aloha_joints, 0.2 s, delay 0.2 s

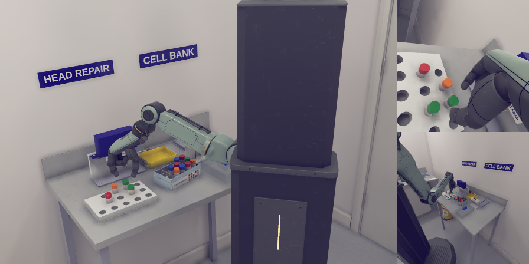R joints -78 13 99 9 -77 -14, 147 570 89, 0 0 -100, -5 100 0, 27, tips 20 24 148, 20 88 150, 8 52 90, -13 48 80. Torso joints 697. Base. Camera -1081 -27 821, 89 23 -40, 23 -97 -4
[-1.367, 0.228, 1.735, 0.156, -1.339, -0.243, 0.24, 0.020, 0.024, 0.148, 0.020, 0.088, 0.150, 0.008, 0.052, 0.090, -0.013, 0.048, 0.080, 0.697, 0.000, 0.000, 0.000]

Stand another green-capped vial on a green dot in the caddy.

[-1.369, 0.220, 1.717, 0.157, -1.307, -0.244, 0.23, 0.020, 0.024, 0.148, 0.020, 0.088, 0.150, 0.008, 0.052, 0.090, -0.013, 0.048, 0.080, 0.697, 0.000, 0.000, 0.000]
